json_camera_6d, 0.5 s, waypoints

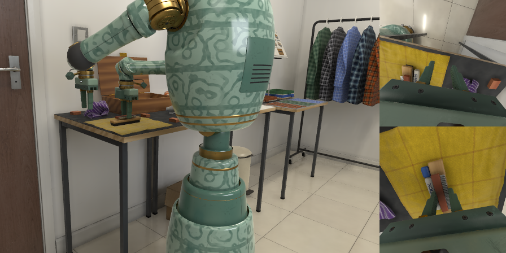R -284 -52 1327, -4 98 21, 76 17 -63, 27. L -448 -90 1292, -4 97 22, -75 -17 64, 40. Base. Camera 1094, 4 -97 -22
{"right": {"position": [-0.284, -0.052, 1.327], "rotation": [0.654, -0.133, 0.745, 0.756, 0.172, -0.632], "gripper": 0.027}, "left": {"position": [-0.448, -0.090, 1.292], "rotation": [-0.662, 0.141, -0.736, -0.749, -0.174, 0.640], "gripper": 0.040}, "base": [0.000, 0.000, 0.000]}

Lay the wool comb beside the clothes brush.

{"right": {"position": [-0.285, -0.048, 1.328], "rotation": [0.654, -0.139, 0.743, 0.755, 0.174, -0.632], "gripper": 0.025}, "left": {"position": [-0.448, -0.090, 1.291], "rotation": [-0.662, 0.141, -0.736, -0.749, -0.174, 0.640], "gripper": 0.040}, "base": [0.000, 0.000, 0.000]}
